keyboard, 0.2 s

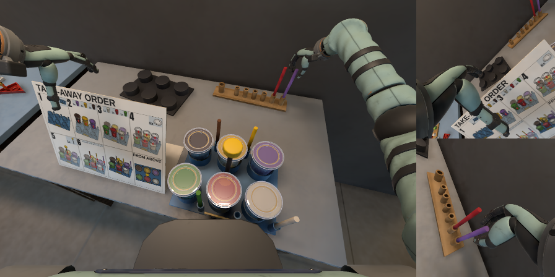R 337 403 573, 0 100 0, -26 0 97, 28, tips 13 19 105, 20 59 105, 5 59 105. L -294 257 307, 1 100 0, -24 0 -97, 81, tips 13 24 95, 18 -102 96, 3 -103 97. Base. Head 0 52. Camera 582, 0 83 55, 100 0 0

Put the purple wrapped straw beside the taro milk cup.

R> x7 thumb 0 7 0 index 0 -4 0 middle 0 -5 0
